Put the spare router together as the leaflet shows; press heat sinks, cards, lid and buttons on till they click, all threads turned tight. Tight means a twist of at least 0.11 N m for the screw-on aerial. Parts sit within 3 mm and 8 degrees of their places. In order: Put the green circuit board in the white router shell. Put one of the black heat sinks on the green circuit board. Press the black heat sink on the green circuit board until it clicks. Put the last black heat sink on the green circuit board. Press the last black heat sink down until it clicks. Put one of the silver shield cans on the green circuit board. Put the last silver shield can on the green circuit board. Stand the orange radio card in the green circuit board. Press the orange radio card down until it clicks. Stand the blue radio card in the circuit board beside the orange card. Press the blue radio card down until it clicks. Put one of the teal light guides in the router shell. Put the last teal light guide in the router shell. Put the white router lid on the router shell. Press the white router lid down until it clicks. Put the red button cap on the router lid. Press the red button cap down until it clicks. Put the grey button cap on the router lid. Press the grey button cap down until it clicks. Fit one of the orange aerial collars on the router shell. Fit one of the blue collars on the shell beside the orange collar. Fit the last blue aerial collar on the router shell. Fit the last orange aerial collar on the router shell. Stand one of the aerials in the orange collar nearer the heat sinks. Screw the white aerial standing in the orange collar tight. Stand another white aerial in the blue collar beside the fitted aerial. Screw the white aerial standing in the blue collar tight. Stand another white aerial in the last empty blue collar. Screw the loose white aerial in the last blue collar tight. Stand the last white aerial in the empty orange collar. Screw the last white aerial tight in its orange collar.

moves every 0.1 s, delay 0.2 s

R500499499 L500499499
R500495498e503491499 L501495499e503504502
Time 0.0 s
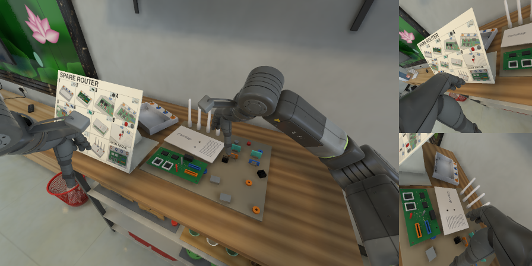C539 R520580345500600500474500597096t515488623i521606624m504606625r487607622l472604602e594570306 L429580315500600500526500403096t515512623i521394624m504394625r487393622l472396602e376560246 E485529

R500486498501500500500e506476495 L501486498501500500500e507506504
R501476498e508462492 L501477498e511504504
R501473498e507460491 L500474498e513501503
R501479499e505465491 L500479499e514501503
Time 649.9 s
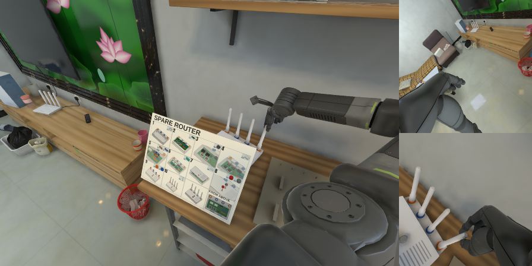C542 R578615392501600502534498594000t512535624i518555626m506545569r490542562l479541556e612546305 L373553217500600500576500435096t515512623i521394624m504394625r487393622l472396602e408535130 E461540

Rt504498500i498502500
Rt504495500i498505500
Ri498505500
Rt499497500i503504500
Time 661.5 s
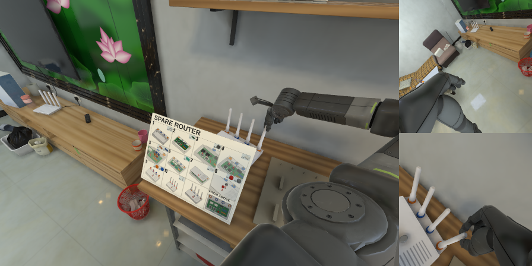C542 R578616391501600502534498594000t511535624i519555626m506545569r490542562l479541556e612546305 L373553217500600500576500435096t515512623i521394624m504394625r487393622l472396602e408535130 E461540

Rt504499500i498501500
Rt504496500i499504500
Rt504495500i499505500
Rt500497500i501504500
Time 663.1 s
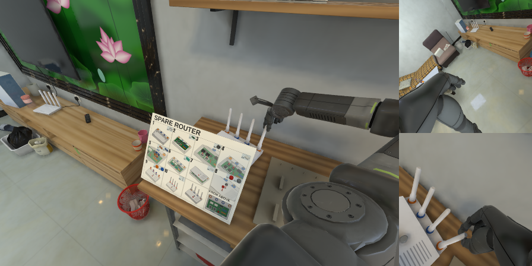C542 R578615392501600502534498594000t509537624i523553626m506545569r490542562l479541556e612546305 L373554217500600500576500435096t515512623i521394624m504394625r487393622l472396602e408535130 E461540

Rt510510496
Rt510511496i498489495
hold
hold
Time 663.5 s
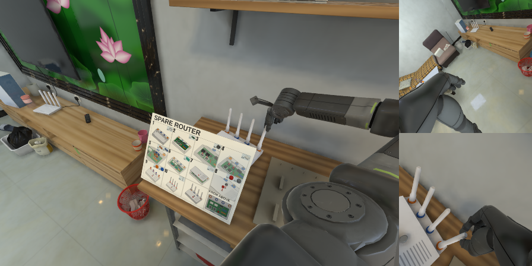C542 R578616391501600502534498594000t511535624i519555626m506545569r490542562l479541556e612546305 L373553217500600500576500435096t515512623i521394624m504394625r487393622l472396602e408535130 E461540

Rt505497500i498503500
Rt505494500i498505500
Rt503495500i498505500
Rt497497500i503503500
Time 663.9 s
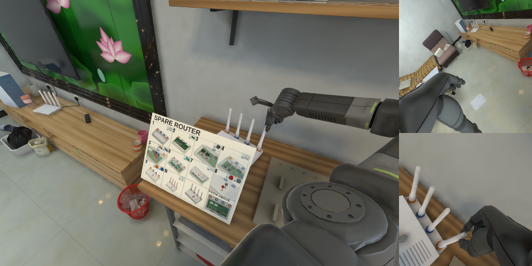C542 R578616391501600502534498594002t514533624i517556625m506545569r490542562l479541556e612546305 L373553217500600500576500435096t515512623i521394624m504394625r487393622l472396602e408535130 E461540

Rt491501500i509499500
Rt488505500i511496500
Rt491507500i508494500
Rt499508500i502493499
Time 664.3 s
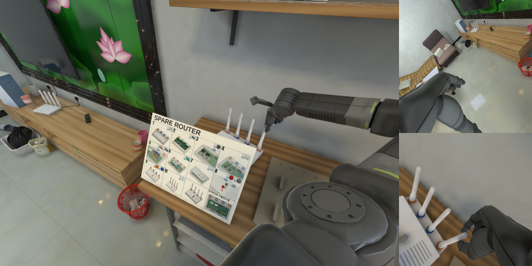C542 R577616391501600502534498594005t508531624i524558625m506545569r490542562l479541556e612546305 L373554217500600500576500435096t515512623i521394624m504394625r487393622l472396602e408535130 E461540

Rt506510499i496489498
Rt510511498i493488496
Rt510506499i495491497
Ri496492497
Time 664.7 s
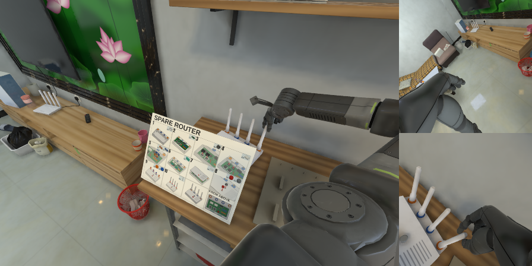C542 R578616392501600502534498594000t507539624i525552626m506545569r490542562l479541556e612546305 L373554217500600500576500435096t515512623i521394624m504394625r487393622l472396602e408535130 E461540

Rt510506498
Rt510507498i496491496
Rt510508497i496490495
Rt511509497
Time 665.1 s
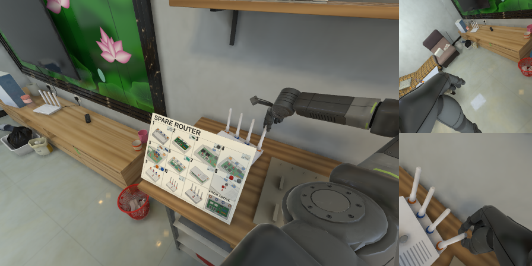C542 R578615392501600502534498594000t509537624i523553626m506545569r490542562l479541556e612546305 L373554217500600500576500435096t515512623i521394624m504394625r487393622l472396602e408535130 E461540

Rt511510496i497489495
Rt511511496
hold
R497499501t505497501i499503501
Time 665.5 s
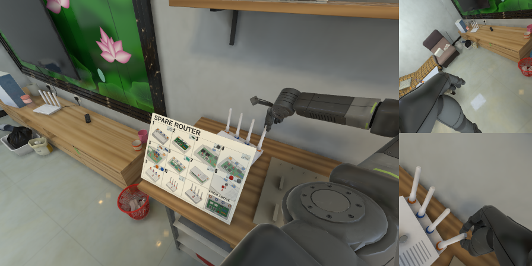C542 R578616391501600502534498594000t511536624i518554625m506545569r490542562l479541556e612546305 L373553217500600500576500435096t515512623i521394624m504394625r487393622l472396602e408535130 E461540

Rt502492501i499508501
Rt501491501i499509501
Rt497494500i501505500
Rt492499500i507501500
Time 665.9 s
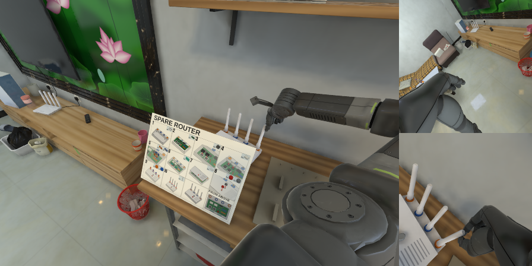C542 R578616392501600502534498594005t518532624i516558625m506545569r490542562l479541556e612546305 L373554217500600500576500435096t515512623i521394624m504394625r487393622l472396602e408535130 E461540

Rt488503500i511497500
Rt489506500i510495500
Rt495507500i504493500
Rt503509499i497490498
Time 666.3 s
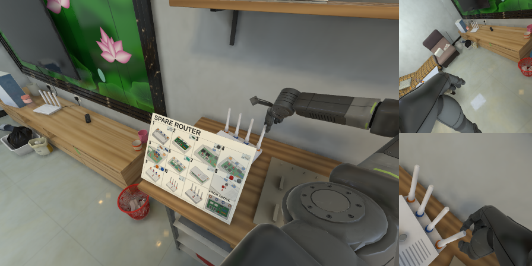C542 R578616392501600502534498594005t508531624i525558626m506545569r490542562l479541556e612546305 L373554217500600500576500435096t515512623i521394624m504394625r487393622l472396602e408535130 E461540

Rt509511498i493486496
Rt512507499i494488496
Ri496492497
hold
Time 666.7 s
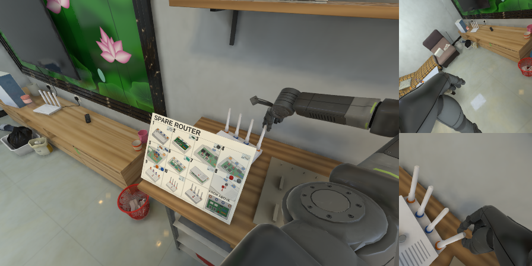C542 R578616392501600502534498594000t509541623i524551626m506545569r490542562l479541556e612546305 L373553217500600500576500435096t515512623i521394624m504394625r487393622l472396602e408535130 E461540

Rt507505498i496492496
Rt507505498
Rt507506497i497492496
Rt507507497i497493496
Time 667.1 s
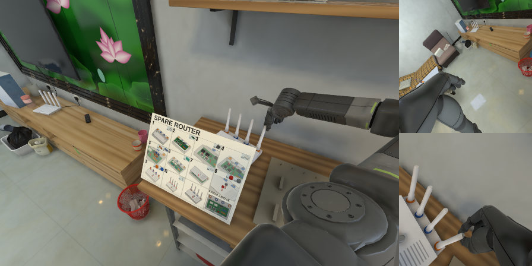C542 R578616392501600502534498594000t512540624i522551625m506545569r490542562l479541556e612546305 L373553217500600500576500435096t515512623i521394624m504394625r487393622l472396602e408535130 E461540

Rt507507497i498493497
hold
Rt503493501i498507502
Rt504491502i499509502
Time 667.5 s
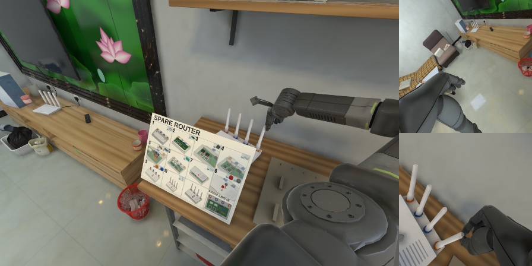C542 R578616391501600502534498594000t514540623i517549624m506545569r490542562l479541556e612546305 L373553217500600500576500435096t515512623i521394624m504394625r487393622l472396602e408535130 E461540

Rt504490501i498510501
Rt502493501i500506501
Rt497496500i505503500
Rt492500501i509499500
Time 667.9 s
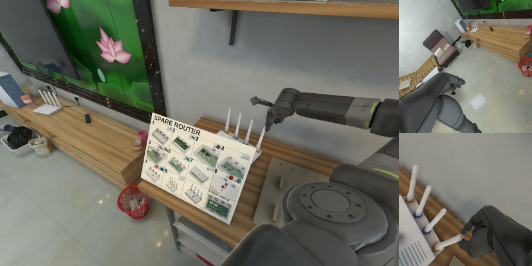C542 R578616392501600502534498594005t514532624i516559626m506545569r490542562l479541556e612546305 L373553217500600500576500435096t515512623i521394624m504394625r487393622l472396602e408535130 E461540

Rt490504501i511495500
Rt494506500i507494500
Rt501508499i500492499
Rt508510499i495489497
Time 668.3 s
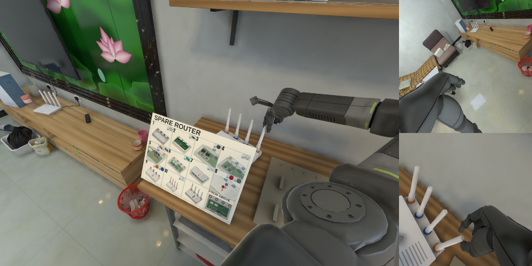C542 R578616392501600502534498594001t505534625i528556626m506545569r490542562l479541556e612546305 L373554217500600500576500435096t515512623i521394624m504394625r487393622l472396602e408535130 E461540

Rt510511498i494488496
Rt509505500i496494498
hold
Rt506502499
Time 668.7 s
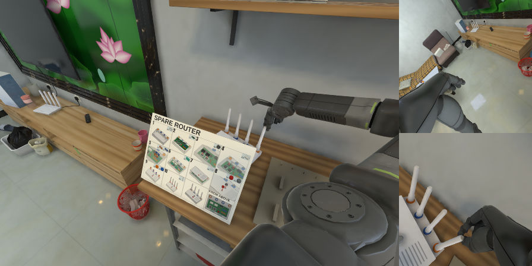C542 R578616392501600502534498594000t512542624i522547624m506545569r490542562l479541556e612546305 L373553217500600500576500435096t515512623i521394624m504394625r487393622l472396602e408535130 E461540

Rt506503498i498497498
Rt507504498
Rt507504498i498497498
Rt508505498
Ri498496498
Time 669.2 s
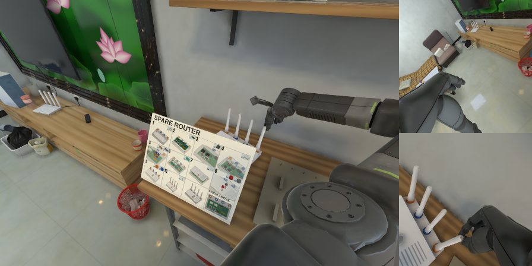C542 R578616392501600502534498594000t511542623i520547623m506545569r490542562l479541556e612546305 L373553217500600500576500435096t515512623i521394624m504394625r487393622l472396602e408535130 E461540

Rt508505498
Rt504491501i497509502
Rt505489501i499512502
Rt504489501i500512502
Rt499494501i504506501
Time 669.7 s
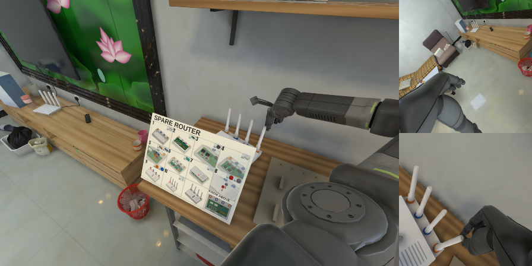C542 R578616392501600502534498594000t512538623i517551624m506545569r490542562l479541556e612546305 L373554217500600500576500435096t515512623i521394624m504394625r487393622l472396602e408535130 E461540

Rt494499501i507500500
Rt491503501i509496500
Rt492505500i507495500
Rt498507500i502493500
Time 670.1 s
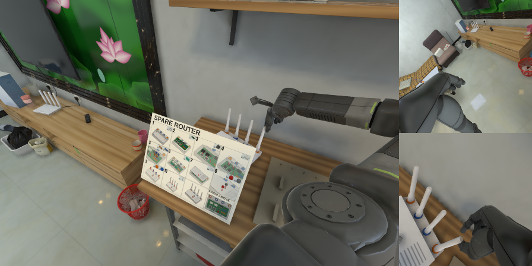C542 R577616392501600502534498594005t507531624i524558625m506545569r490542562l479541556e612546305 L373554217500600500576500435096t515512623i521394624m504394625r487393622l472396602e408535130 E461540

Rt506510499i497490498
Rt511511498i494488496
Rt511506499i495492497
hold
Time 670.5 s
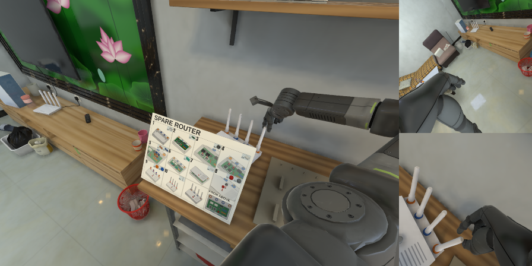C542 R578616392501600502534498594000t508540624i525549625m506545569r490542562l479541556e612546305 L373554217500600500576500435096t515512623i521394624m504394625r487393622l472396602e408535130 E461540

hold
Rt506502499i498498499
Rt507503498i498498498
Rt507504498
Rt508504498i498497498
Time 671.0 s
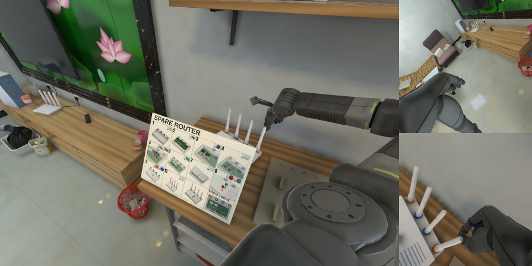C542 R578616392501600502534498594000t511542623i521547623m506545569r490542562l479541556e612546305 L373553217500600500576500435096t515512623i521394624m504394625r487393622l472396602e408535130 E461540

hold
Rt508505498
Rt506504498
Rt505498500i499503500
Rt505490502i498511502
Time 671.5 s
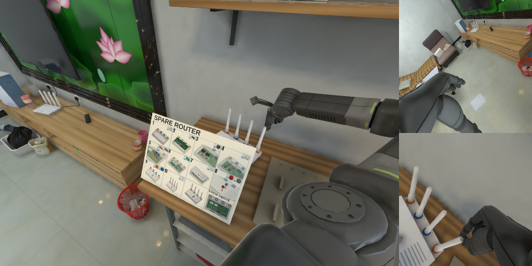C542 R578616392501600502534498594000t510541622i518547623m506545569r490542562l479541556e612546305 L373554217500600500576500435096t515512623i521394624m504394625r487393622l472396602e408535130 E461540

Rt505488503i499513503
Rt504490502
hold
hold
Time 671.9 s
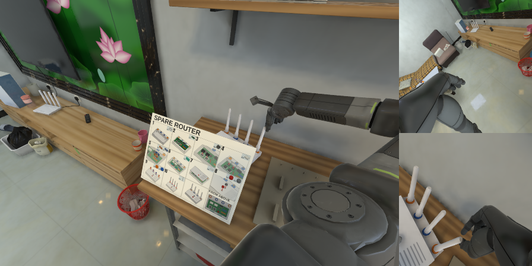C542 R578616392501600502534498594005t513532624i517559625m506545569r490542562l479541556e612546305 L373553217500600500576500435096t515512623i521394624m504394625r487393622l472396602e408535130 E461540

hold
Rt501500500
Ri498502500m500499503r500499503l500499503
Rt502500501i498503500m500499505r500498504l500498503
Rt503500501m500500502l500498503
Rm500500502r500500502l500500501
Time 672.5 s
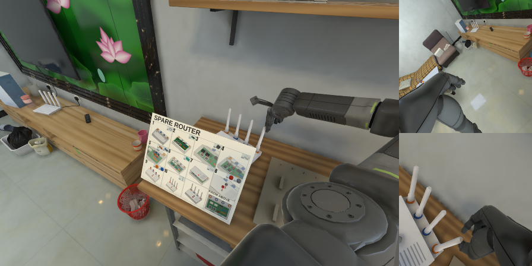C542 R578616392501600502534498594007t513531624i516562626m506544572r490540564l479540558e612546305 L373553217500600500576500435096t515512623i521394624m504394625r487393622l472396602e408535130 E461540

Rt504500501l500500501e499491500
Re496485503
Re495483504
Rt505500500e495483503
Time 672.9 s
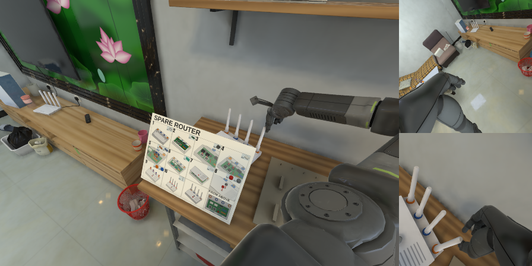C542 R578616392501600502534498594007t513531625i516563626m506544574r490540566l478539559e611543306 L373554217500600500576500435096t515512623i521394624m504394625r487393622l472396602e408535130 E461540

Re494481503
Re493482504
Rt504499500e493482504
Re492482504
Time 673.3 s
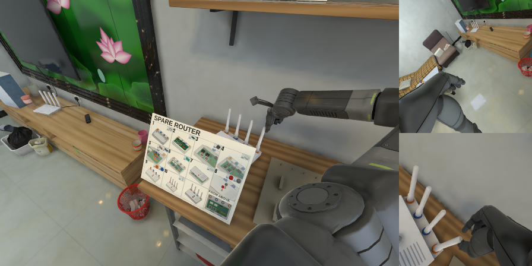C542 R578616392501600502534498594007t514532624i516563626m506544574r490540566l478539560e609536307 L373554217500600500576500435096t515512623i521394624m504394625r487393622l472396602e408535130 E461540

Re490480505
Rt505499500e488479506
Re487478506
R497499501500500501500e486479507
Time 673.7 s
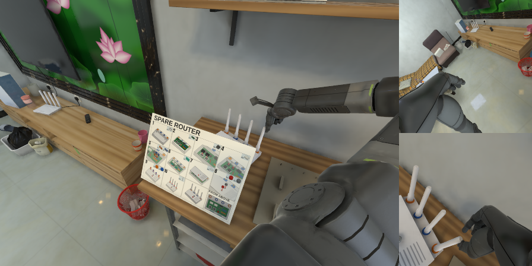C542 R578616392501600502534498594007t514531624i516563626m506544574r490540566l478539560e605529309 L373554217500600500576500435096t515512623i521394624m504394625r487393622l472396602e408535130 E461540

Re484478507
Re482478508
R497499501500500500500e482481508
Re488488505
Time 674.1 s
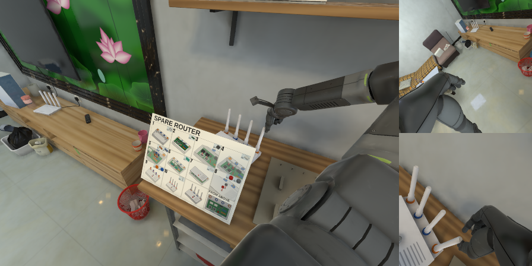C542 R578616392500600501534499594008t515531624i516563626m506544574r490540566l478539560e599521312 L373554217500600500576500435096t515512623i521394624m504394625r487393622l472396602e408535130 E461540

R498499501
hold
hold
hold
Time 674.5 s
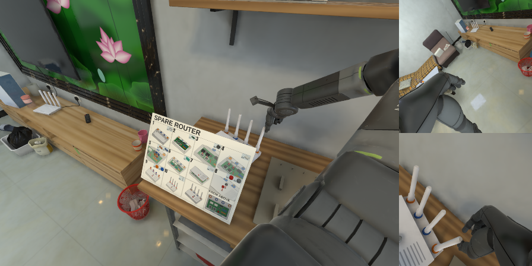C542 R578616392500600501533499594008t515531624i516563626m506544574r490540566l478539560e596518313 L373553217500600500576500435096t515512623i521394624m504394625r487393622l472396602e408535130 E461540

R498499495t505498501i500501500
R497499490501498499500t505492501i500507500
R494500489504489494500t504489501i499508500
R492502490508479488500t503487500
R492503493511471483500t502491500
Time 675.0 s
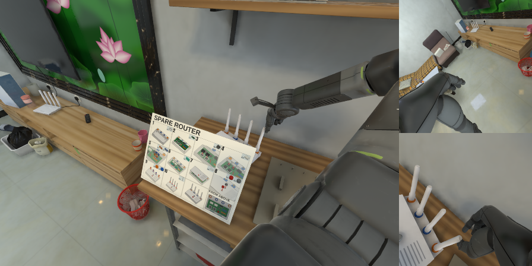C542 R577616389503600503528496596015t517526625i515568626m506544574r490540566l478539560e597517311 L373553217500600500576500435096t515512623i521394624m504394625r487393622l472396602e408535130 E461540

R494503495512468481500t498499500
R496504497512466481500t496503500
R496505497512466481500
R496504497512466481500t498503500
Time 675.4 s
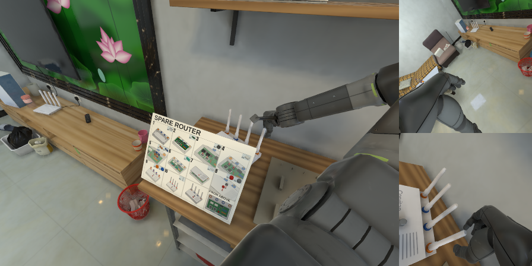C542 R576617387519596521491481598023t518519625i515571626m507544574r490540566l478539560e603521307 L373554217500600500576500435096t515512623i521394624m504394625r487393622l472396602e409535130 E461540

R496504497512466481500
R497504497512467481500e514514487
R498505497512467481500e514516486
R497506497512467482500e514518485
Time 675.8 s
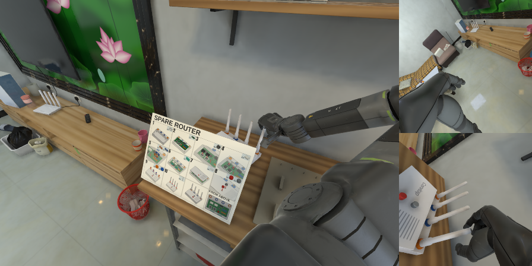C542 R575618387527583550439475575019t515523625i515571626m507544574r490540566l478539560e609527302 L373554217500600500576500435096t515512623i521394624m504394625r487393622l472396602e408535130 E461540

R497507497511469482500e516524482
R498508498509472484500e514524484
R500505501509475485500m499499501e507513492
R501504500508477486500e498498504
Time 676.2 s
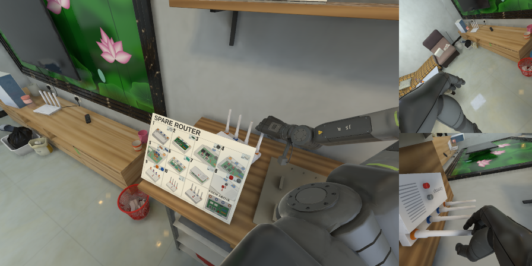C542 R574620387519568571410484540019t515523625i515571626m507544574r490540566l478539560e614535297 L373554217500600500576500435096t515512623i521394624m504394625r487393622l472396602e408535131 E461540

R500514499507479488500e492496516
R498528500506481490500
R498546500504487493500
R499557502502494496500m500501500
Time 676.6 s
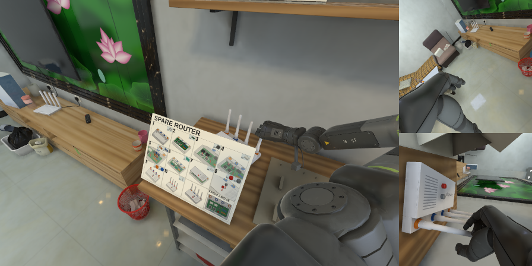C542 R574625386507558581401497511019t515523625i515571626m506543575r490540566l478539560e613536301 L373554217500600500576500435096t515512623i521394624m504394625r487393622l472396602e408535131 E461540

R499550503
R500533503
R500514503500500500500l501500500
hold
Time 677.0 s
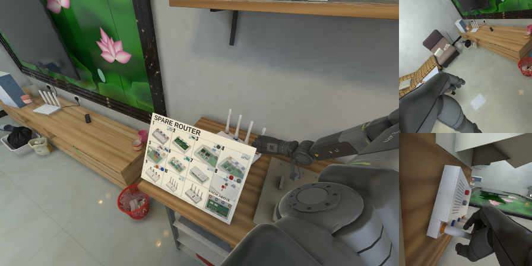C542 R573642387504556583400500505020t515523625i515571626m506544575r490540566l478539560e609547311 L373553217500600500576500435096t515512623i521394624m504394625r487393622l472396602e408535130 E461540

hold
hold
R498499499
R497499497
R497499497
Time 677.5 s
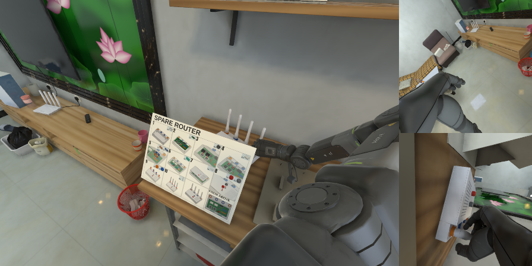C542 R573645387504556583400500505020t515523625i515571626m506544575r490540566l479539560e608548312 L373554217500600500576500435096t515512623i521394624m504394625r487393622l472396602e408535130 E461540

hold
hold
hold
Rt500504500i500496500
